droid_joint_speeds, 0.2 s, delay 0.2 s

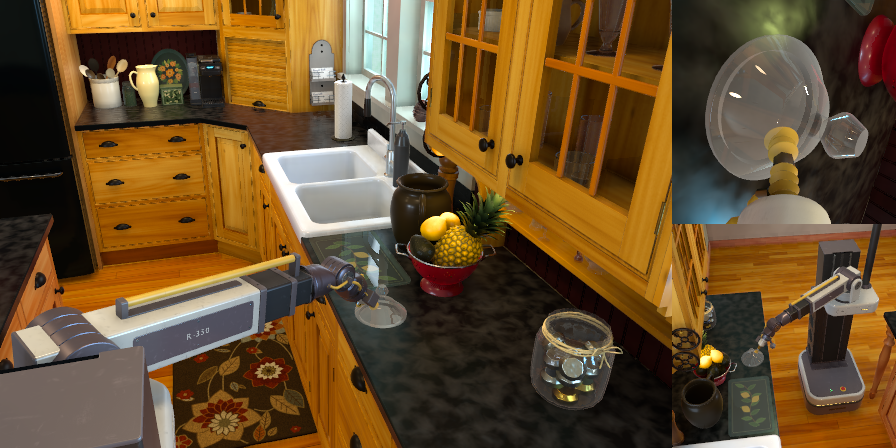R joints 62 82 64 33 0 -39 86, 384 -618 52, 32 -60 -73, 40 -61 68, 0. Torso joints 690. Camera -749 -192 834, 87 -25 -42, -28 -96 0

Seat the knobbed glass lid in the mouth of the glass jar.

[0.10, 0.22, 0.000, 0.001, 0.09, -0.23, -0.14, 1.00, 0.000]
